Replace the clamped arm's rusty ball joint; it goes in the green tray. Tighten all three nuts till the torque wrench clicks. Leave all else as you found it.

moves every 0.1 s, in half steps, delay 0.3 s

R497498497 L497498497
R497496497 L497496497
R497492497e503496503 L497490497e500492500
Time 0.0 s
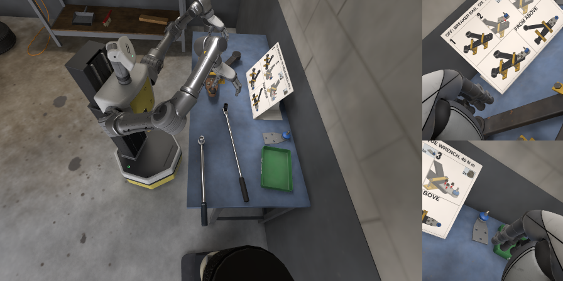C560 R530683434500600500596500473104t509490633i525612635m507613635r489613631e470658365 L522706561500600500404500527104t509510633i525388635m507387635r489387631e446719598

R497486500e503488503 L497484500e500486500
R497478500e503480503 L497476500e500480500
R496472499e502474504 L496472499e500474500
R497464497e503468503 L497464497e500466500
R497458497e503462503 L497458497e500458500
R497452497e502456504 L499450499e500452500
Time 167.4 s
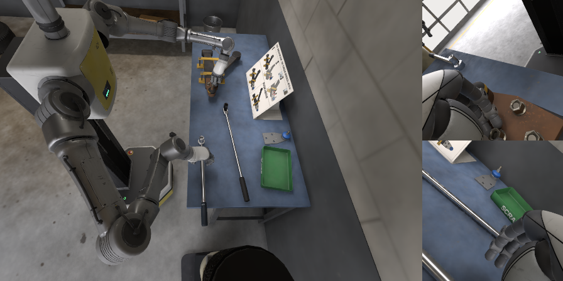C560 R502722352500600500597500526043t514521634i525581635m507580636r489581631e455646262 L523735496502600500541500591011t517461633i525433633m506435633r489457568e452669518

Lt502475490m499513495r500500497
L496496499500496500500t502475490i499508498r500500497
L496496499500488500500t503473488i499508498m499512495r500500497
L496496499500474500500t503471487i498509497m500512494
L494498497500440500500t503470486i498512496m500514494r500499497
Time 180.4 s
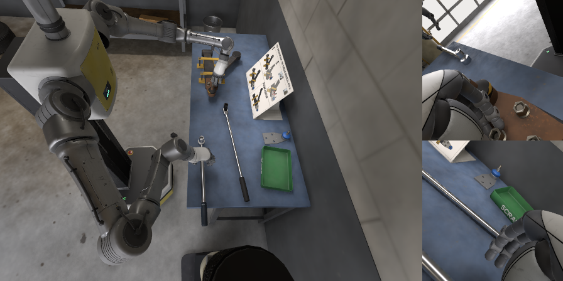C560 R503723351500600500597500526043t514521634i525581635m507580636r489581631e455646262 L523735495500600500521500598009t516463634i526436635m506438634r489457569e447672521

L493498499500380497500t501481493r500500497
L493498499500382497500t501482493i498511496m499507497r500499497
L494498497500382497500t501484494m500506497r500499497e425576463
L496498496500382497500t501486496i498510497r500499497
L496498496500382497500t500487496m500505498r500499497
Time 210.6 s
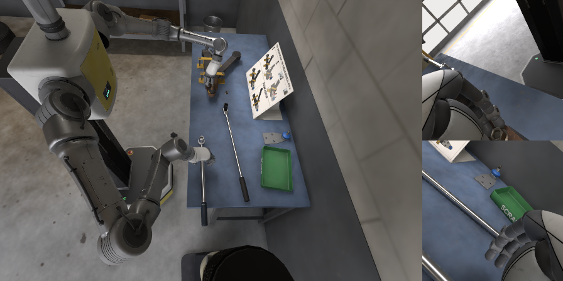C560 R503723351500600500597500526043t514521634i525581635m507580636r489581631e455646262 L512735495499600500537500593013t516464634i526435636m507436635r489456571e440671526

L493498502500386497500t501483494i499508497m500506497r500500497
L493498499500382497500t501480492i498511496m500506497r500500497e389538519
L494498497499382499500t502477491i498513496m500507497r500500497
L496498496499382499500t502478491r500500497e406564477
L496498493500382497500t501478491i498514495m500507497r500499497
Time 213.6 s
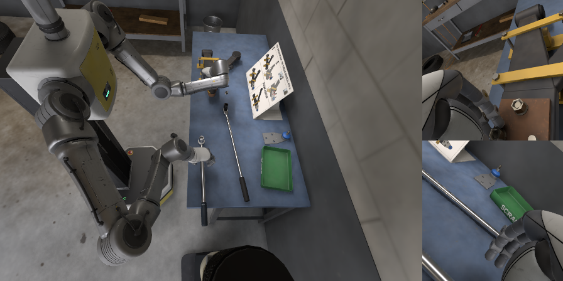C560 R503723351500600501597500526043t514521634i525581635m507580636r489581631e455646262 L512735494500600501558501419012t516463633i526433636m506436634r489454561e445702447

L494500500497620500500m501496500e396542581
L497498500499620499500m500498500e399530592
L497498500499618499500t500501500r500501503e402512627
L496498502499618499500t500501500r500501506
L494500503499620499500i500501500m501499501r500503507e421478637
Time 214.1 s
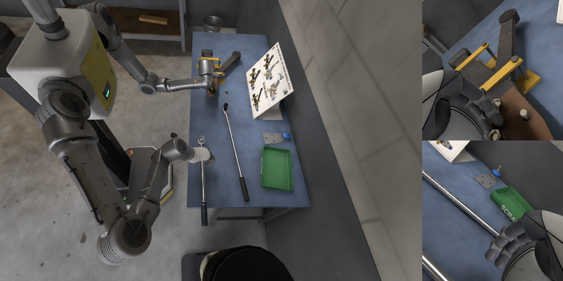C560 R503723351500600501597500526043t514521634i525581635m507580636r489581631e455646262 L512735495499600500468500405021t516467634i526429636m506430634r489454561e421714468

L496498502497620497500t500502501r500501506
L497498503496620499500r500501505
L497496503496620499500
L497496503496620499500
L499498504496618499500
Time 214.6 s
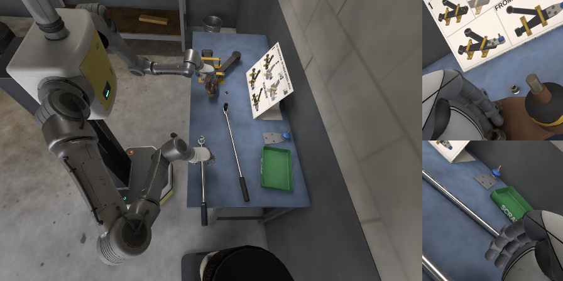C560 R503723351500600501597500526043t514521634i525581635m507580636r489581631e455646262 L511736494499600501402499480023t515469634i526430636m507430635r489456569e403708503

L499498504497618500500e552394599
L499498504497618500500
L499498501496618502500i500499500e593430533
L501496501496618502500
L501496499496620502500
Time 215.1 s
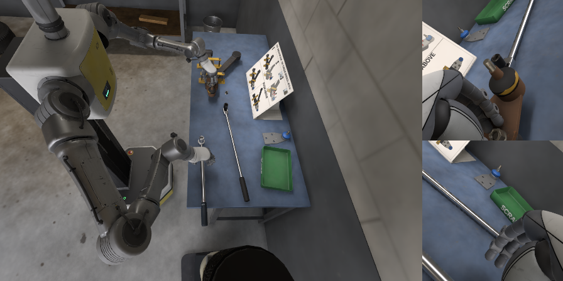C560 R503723351500600500597500526043t514521634i525581635m507580636r489581631e455646262 L511736495500600502433498575023t515469635i526430635m507429635r489457571e411683531

L503496500499620501500
L500496500499612501500
L501496499499572501500
L499496499500530503500t500501500
hold
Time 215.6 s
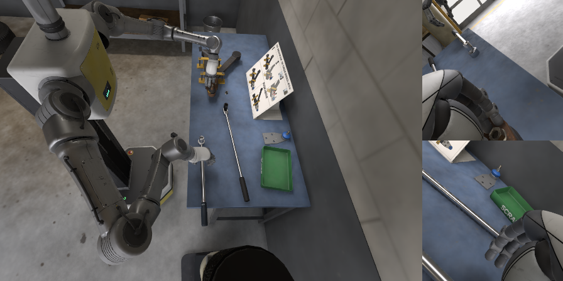C560 R503723351500600500597500526043t514521634i525581635m507580636r489581631e455646262 L512736495501600500529500596023t515469634i526429636m507429635r489457571e437672527

hold
hold
hold
hold
L499498501
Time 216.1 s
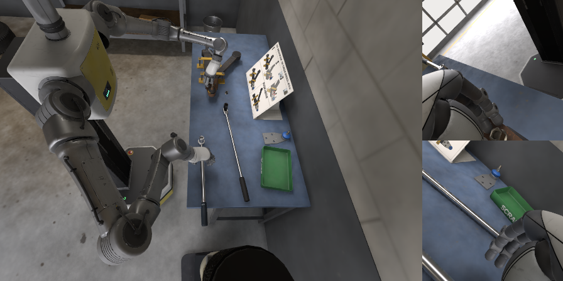C560 R503723351500600500597500526043t514521634i525581635m507580636r489581631e455646262 L512735495500600500541500591024t515470634i526429636m507429635r489457571e441671525

hold
hold
hold
Lt500497500i500502500m500502500
L499498499500498500500t501494500i500506500m500505500
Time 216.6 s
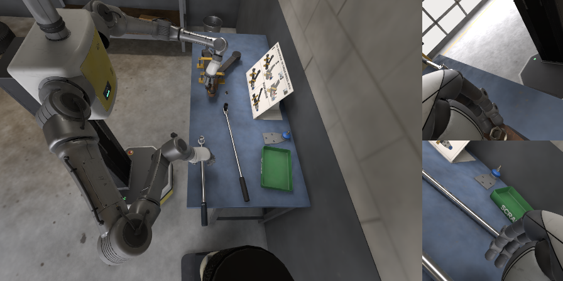C560 R503723351500600500597500526043t514521634i525581635m507580636r489581631e455646262 L512735495500600500541500591024t515470634i526429636m507429635r489457571e441671525

hold
L496498499500496500500t501495500i500506500m500505500
L497498500500488500500t500497499i499502499m500501499
L497498500500474500500t501491497i499505498m499504498r500500498
L497500500501440499500t501484494i498508497m499506497r500500497
L496500502500406497500t501484494r500500497
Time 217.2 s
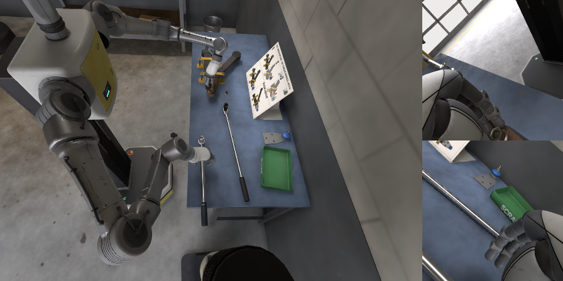C560 R503723351500600500597500526043t514521634i525581635m507580636r489581631e455646262 L512735495499600500537500593013t516464635i526434636m507435635r489457571e440672526

L493498502499386499500t502480492i498511496m500506497r500500497
L493498499499382499500t501480492m500506497r500500497
L494498497500382497500t501479492i498513495m500507497r500500497e397546502
L496498496500382497500t501480493r500500497
L497498494500382497500t501480493i498513496r500499497e422586446
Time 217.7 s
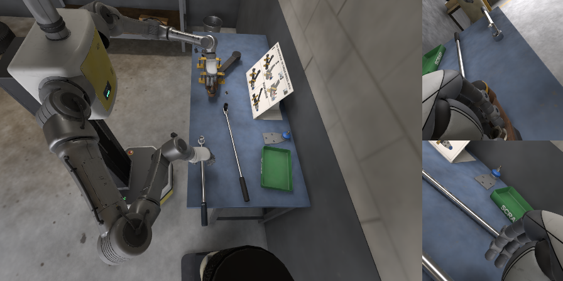C560 R503723351500600500597500526043t514521634i525581635m507580636r489581631e455646262 L512736496499600501461499592008t517461633i526435635m507438633r489456567e420677533

L497498494500382497500t501481493i498512496r500499497
L497498494500380497500t501481493i498510497m500505498
L498498493501380499500t501483494m500504498r500499498e496604364
L500498494503380500500t501484494i498509497
L500498494503380500500t500485494i498508497m499503498r500499499
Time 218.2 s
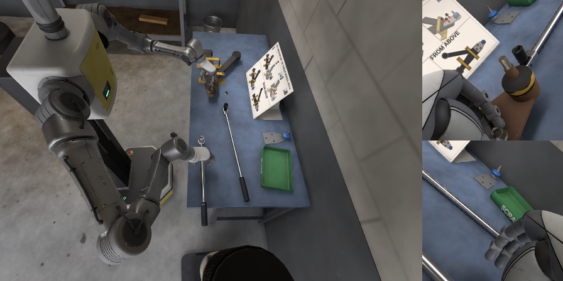C560 R503723351500600500597500526043t514521634i525581635m507580636r489581631e455646262 L511735496499600499401499513008t517462634i526436635m507439633r489455562e402698519

L501498496503382500500t500485495m499503499r499498499
L501498496503382500500t500485495m500502499
L501498496504382501500t501482494m500503499e594508385
L503498497503380503500t501481494
L504498498503380503500t501482493i499508497
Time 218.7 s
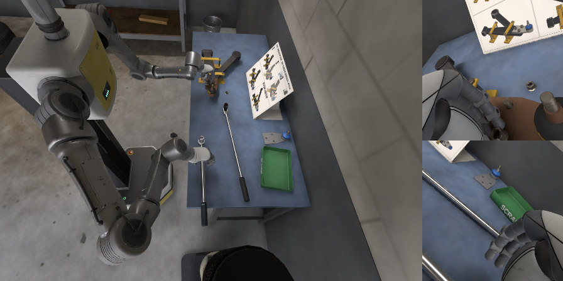C560 R503723351500600500597500526043t514521634i525581635m507580636r489581631e455646262 L511735495501600498439499421009t516463634i525436635m506439633r489453560e412714483

L506496500501380501500t501482494e614462399
L506496503501382501500t500482494e624442375
L504496501503390503500t500482494i498507498e625424370
L501500496502430504500t501481493e585438415
L501500499503472503500t500482493i499506498
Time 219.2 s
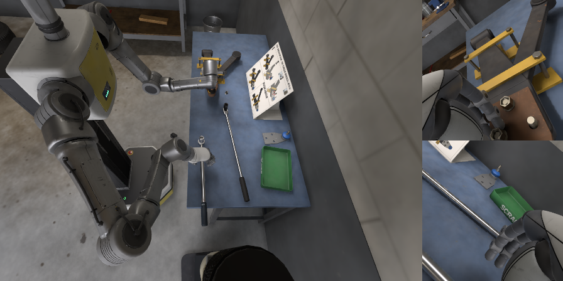C560 R503723351500600500597500526043t514521634i525581635m507580636r489581631e455646262 L511735495502600499538498408009t516464634i526437634m506439633r488453560e438708456

L499500501t500485495i499509497m500505498
Lt499485495
Lt500488496i499506498m500504498
Lt500496499i499502500m500501500
L499500501500504500500t500500499i500499500m500499500
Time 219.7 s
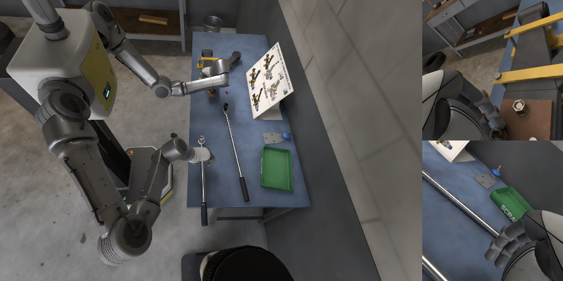C560 R503723351500600500597500526043t514521634i525581635m507580636r489581631e455646262 L511735494500600500565500424009t516462634i526436635m506438634r488453560e448700445

L499500501500512500500t500501500m500499500e493508510
L500498503500526500500i500499500m500499500e478520523
L499498504499560499500t500501500m500499500e442544558
L497498503499594499500t500503500i499497500m500497500e406558588
L496500502499614499500t499504500m500496500
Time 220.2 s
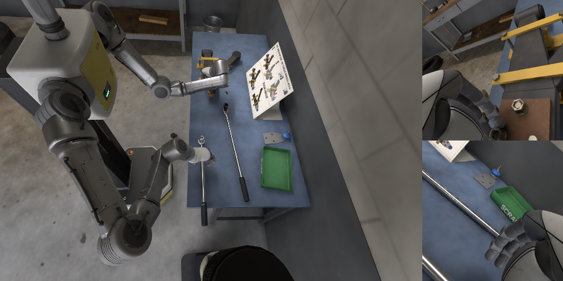C560 R503723351500600501597500526043t514521634i525581635m507580636r489581631e455646262 L511735494500600500558501418012t516464634i526433635m506436634r488453560e445702447

L496500502499620499500e396542581
L496500502499620499500i500499500r500501502e398530594
L496500502499620499500t500501500m500499500r500502505e402512627
L496498502499618499500i500499500m501499501r500501505e411494639
L494498503497618500500t500501501m501498501r501501506
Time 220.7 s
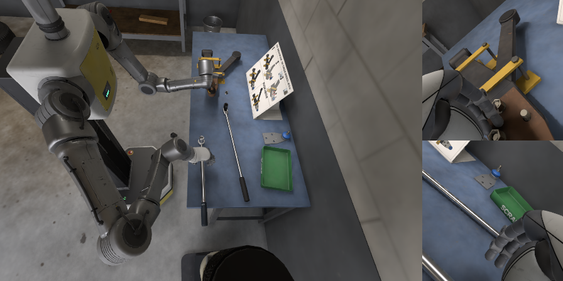C560 R503723351500600501597500526043t514521634i525581635m507580636r489581631e455646262 L511735495499600501468500405020t516468634i525431635m506432634r488453560e421714468

L496498504496620499500r501501505
L497496503496620499500t500501500r501501505
L499496501497618497500r500501504
L499496501496618499500r500501502
L499496504496618499500
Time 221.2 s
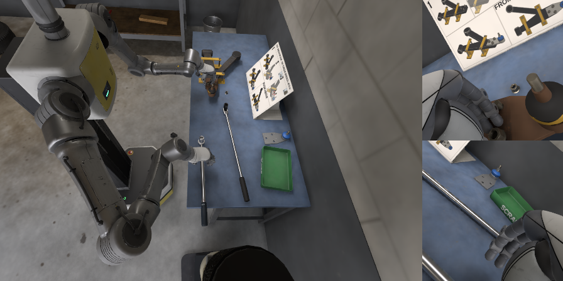C560 R503723351500600501597500526043t514521634i525581635m507580636r489581631e455646262 L511736495498600502402499480023t515469635i525430635m507430635r489456569e403708502

L500496506494618500500e550390605
L500496506494618500500
L500496503494618500500e593426535
L501496501497618500500
L501496499497618500500i501499500
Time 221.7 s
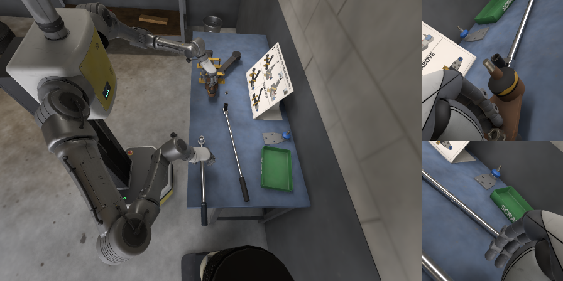C560 R503723351500600500597500526043t514521634i525581635m507580636r489581631e455646262 L511736495499600502434498575023t515469634i525430635m507430635r489456571e411683531

L500496500499620501500
L500494500499612501500
L501494499499572501500
L501494499500530503500
Li499500500
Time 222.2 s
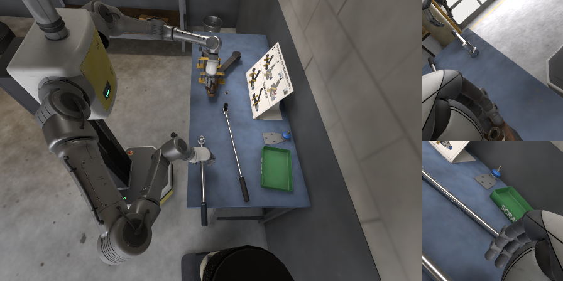C560 R503723351500600500597500526043t514521634i525581635m507580636r489581631e455646262 L511736495501600500529500596023t515469634i526429635m507429635r489456571e437672527

hold
hold
hold
L499498499500498500500t500498500i500503500m500504500
Lt501496500i500504500m500505500
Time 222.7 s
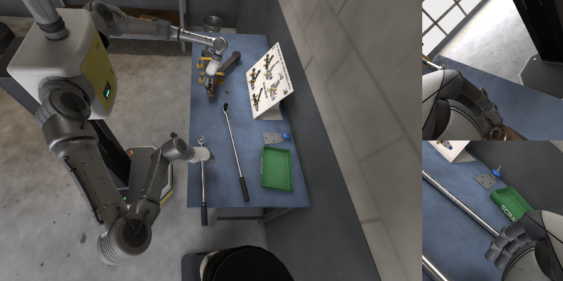C560 R503723351500600500597500526043t514521634i525581635m507580636r489581631e455646262 L512735495500600500542500591023t515469634i525429635m507429635r489456571e441671525

L497498500500496500500i500504500m500505500
L497498500500496500500i500504500m500505500
L497498500500488500500t500497500i500504500
L497498500500474500500i500504500
L497500500500440500500t500497501i500499500
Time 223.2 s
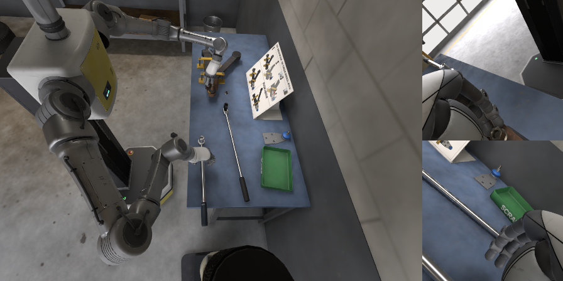C560 R503723351500600500597500526043t514521634i525581635m507580636r489581631e455646262 L512735495500600500540500592015t516465634i525433635m507435635r489456571e441671526

L496500502501406499500t500497499i500502499m500503499
L494498503501386499500t501487496i499507498m499507497r500500498
L493498502500382497500t502480492i498511496m499510495r500500497e390538520
L496498502498382496500t501483494i498509497r500500497
L497498497498382496500t501486495i498510497m500509496r500500497e406564477
